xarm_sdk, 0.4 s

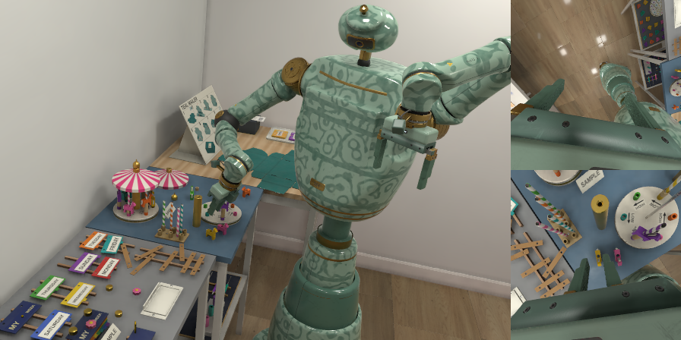R 345 -254 117, 10 -37 -93, -97 -26 0, 26. L 300 351 502, 0 0 -100, 0 -100 0, 110. Base. Camera 1250 880 948, -62 -66 -42, -76 65 11
right.set_servo_cartesian([345.1, -253.6, 117.1, -179.9, -22.3, -74.9])
right.set_gripper_position(198)
left.set_servo_cartesian([299.9, 350.5, 502.3, -179.9, 0.0, 0.0])
left.set_gripper_position(850)
base.move(0.0, 0.0, 0.0)

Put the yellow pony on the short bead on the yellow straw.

right.set_servo_cartesian([340.9, -231.4, 68.4, -179.9, -21.8, -77.4])
left.set_servo_cartesian([299.8, 350.3, 502.3, -180.0, 0.0, 0.0])
base.move(0.1, 0.1, 0.0)
